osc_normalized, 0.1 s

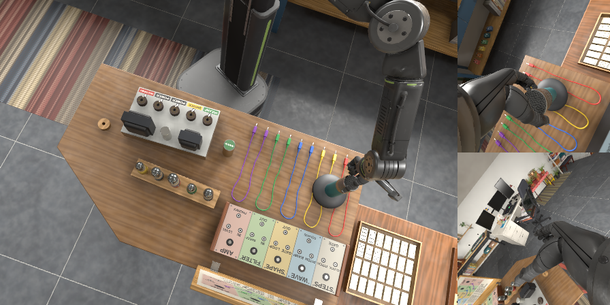R 563 -187 1291, 15 96 -25, 91 -23 -35, 81, tips 13 -10 103, 18 89 104, 3 90 105, -11 90 102, -24 88 86. L 193 731 972, 47 3 -88, 88 4 47, 54, tips 12 -1 104, 20 -69 106, 5 -67 105, -8 -34 55, -18 -33 50. Base. Camera 600 570 1821, -23 -16 -96, -75 66 7

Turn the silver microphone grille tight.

[0.000, 0.000, 0.000, 0.000, 0.000, 0.000, -1.00, 0.000, 0.000, 0.000, 0.000, 0.000, 0.000, 0.000, 0.000, 0.000, 0.000, 0.000, 0.000, 0.000, 0.000, 0.000, 0.000, 0.000, 0.000, 0.000, 0.000, 0.000, -0.28, 0.000, 0.000, 0.000, 0.000, 0.010, 0.000, 0.000, -0.015, 0.001, 0.000, 0.000, 0.000, 0.000, 0.000, 0.000, 0.000, 0.000, 0.000]
